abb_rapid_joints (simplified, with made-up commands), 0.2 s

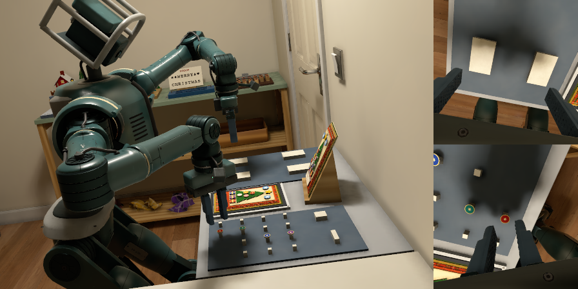R joints 90 81 -90 134 -89 89 -67, 315 -298 53, 0 2 -100, -87 -50 -1, 25. L joints 116 37 -106 117 -71 81 -104, 375 116 122, -1 0 -100, 0 -100 0, 110. Torso joints 292. Base. Camera 388 -1293 535, -5 95 -30, 99 0 -15
T_ROB_R: MoveAbsJ [89.7,80.5,-89.9,134.0,-89.4,89.0,-66.6], v10, fine, tool0;
T_ROB_R: g_MoveTo 25.5;
T_ROB_L: MoveAbsJ [116.0,36.9,-105.9,117.1,-71.1,81.2,-104.3], v10, fine, tool0;
T_ROB_L: g_MoveTo 109.5;
Set_torso [291.6];
Set_base [0.0,0.0,0.0];

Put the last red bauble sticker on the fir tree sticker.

T_ROB_R: MoveAbsJ [88.4,80.5,-90.6,134.0,-90.9,87.8,-66.7], v30, fine, tool0;
Set_base [-0.1,0.2,0.0];
